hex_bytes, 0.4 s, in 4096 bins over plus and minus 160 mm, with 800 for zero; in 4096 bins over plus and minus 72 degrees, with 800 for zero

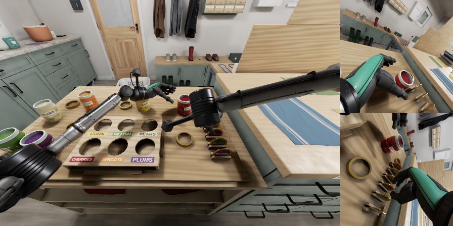R 153 320 280, 50 86 0, 0 0 100, 22, tips 15 28 124, 24 65 125, 6 66 125, -9 41 66, -22 39 59. L 14 305 481, 93 36 -11, -12 1 -99, 96, tips 15 12 123, 21 -106 124, 4 -106 125, -13 -107 122, -28 -104 102. Base. Head 0 30. Camera 433, 0 67 75, 100 0 0

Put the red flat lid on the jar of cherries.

8198E099E7FA7FE806C518008008008008008008008008008008008008008008006C17FBA81800800800000800800800800800800800800800800800800800800800800800800800800
